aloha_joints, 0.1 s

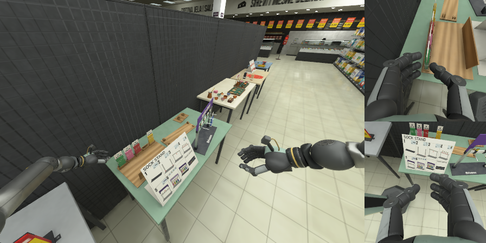R joints 37 70 -20 130 -69 10 160, 472 -187 480, 31 65 -69, 94 -33 11, 21, tips 0 -20 145, 23 18 147, 0 18 146, -23 18 147. L joints 12 61 -14 56 -41 17 124, 589 613 203, 73 -24 -64, -37 -93 -7, 17, tips 0 18 145, 23 -16 146, 0 -16 146, -23 -16 146. Torso joints 905. Base. Head 9 36. Camera 140 14 897, 80 12 -59, 15 -99 0
[0.210, 1.062, -0.252, 0.972, -0.710, 0.299, 2.161, 0.13, 0.000, 0.018, 0.145, 0.023, -0.016, 0.146, 0.000, -0.016, 0.146, -0.023, -0.016, 0.146, 0.637, 1.221, -0.352, 2.267, -1.198, 0.172, 2.797, 0.17, 0.000, -0.020, 0.145, 0.023, 0.018, 0.147, 0.000, 0.018, 0.146, -0.023, 0.018, 0.147, 0.905, 0.000, 0.000, 0.000, 0.150, 0.631]

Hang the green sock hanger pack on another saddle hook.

[0.264, 1.038, -0.289, 0.927, -0.716, 0.296, 2.138, 0.14, 0.000, 0.018, 0.145, 0.023, -0.015, 0.146, 0.000, -0.017, 0.146, -0.023, -0.016, 0.146, 0.639, 1.219, -0.354, 2.265, -1.200, 0.171, 2.796, 0.17, 0.000, -0.020, 0.145, 0.023, 0.019, 0.147, 0.000, 0.019, 0.147, -0.023, 0.019, 0.147, 0.905, 0.000, 0.000, 0.000, 0.150, 0.631]
